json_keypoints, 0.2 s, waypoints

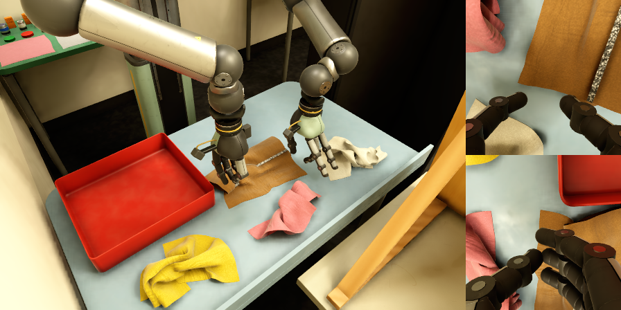R 540 -128 109, 8 0 -100, -100 0 -8, 0, tips 0 -9 144, 23 2 146, 0 5 147, -23 3 146. L 556 101 62, 3 -7 -100, -100 -7 -2, 32, tips 0 26 145, 23 -102 130, 0 -24 147, -23 -101 131. Base. Camera 974 -440 714, -58 41 -70, 60 80 -2
{"right": {"points": [529.9, -127.9, 228.5, 549.6, -128.3, 109.7, 529.6, -128.4, 108.1], "thumb": [0.0, -9.4, 144.4], "index": [23.0, 2.2, 145.7], "middle": [0.0, 5.4, 147.2], "ring": [-23.0, 3.0, 145.8]}, "left": {"points": [552.9, 109.1, 181.7, 530.5, 99.3, 61.5, 581.8, 102.8, 62.6], "thumb": [0.0, 25.6, 144.8], "index": [23.0, -102.3, 129.5], "middle": [0.0, -23.6, 147.1], "ring": [-23.0, -100.6, 131.0]}, "base": [0.0, 0.0, 0.000]}

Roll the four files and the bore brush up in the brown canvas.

{"right": {"points": [529.2, -142.2, 232.3, 549.5, -142.6, 113.6, 529.5, -142.6, 111.9], "thumb": [0.0, -8.0, 143.7], "index": [23.0, 1.9, 145.7], "middle": [0.0, 1.9, 145.6], "ring": [-23.0, 2.7, 145.9]}, "left": {"points": [558.4, 96.7, 169.7, 535.7, 93.5, 49.1, 587.2, 97.4, 50.3], "thumb": [0.0, 25.3, 145.4], "index": [23.0, -102.4, 129.5], "middle": [0.0, -23.7, 147.0], "ring": [-23.0, -103.3, 128.4]}, "base": [0.0, -0.1, 0.000]}
